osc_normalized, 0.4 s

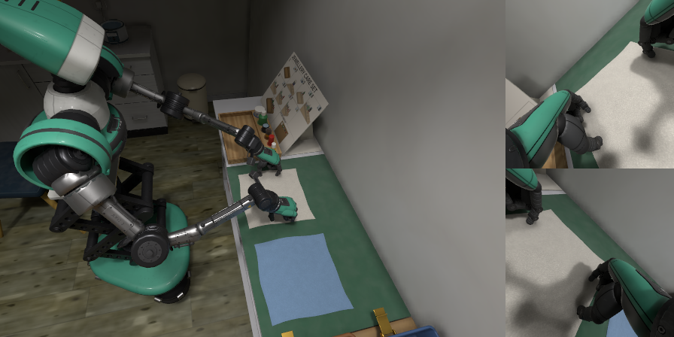R 623 -273 15, 0 0 -100, 99 12 0, 35, tips 15 12 124, 15 80 125, 6 44 74, -10 40 66, -21 39 59. L 629 -73 15, 0 -1 -100, -99 16 0, 34, tips 15 -13 125, 15 -81 126, 6 -44 74, -10 -40 66, -22 -39 60. Base. Camera 373 -729 863, 18 62 -76, 98 -22 5

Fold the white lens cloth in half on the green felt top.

[0.002, 0.004, 0.001, -0.003, 0.004, 0.000, 0.80, 0.001, 0.049, -0.003, 0.004, -0.049, -0.005, 0.000, 0.000, -0.023, 0.001, 0.000, -0.018, 0.004, 0.007, -0.016, -0.004, -0.002, -0.003, 0.000, 0.000, 0.000, 0.40, -0.004, -0.013, 0.001, -0.005, -0.029, -0.006, 0.000, 0.000, 0.000, 0.000, 0.000, 0.000, 0.000, 0.000, 0.000, 0.000, 0.000, 0.000]
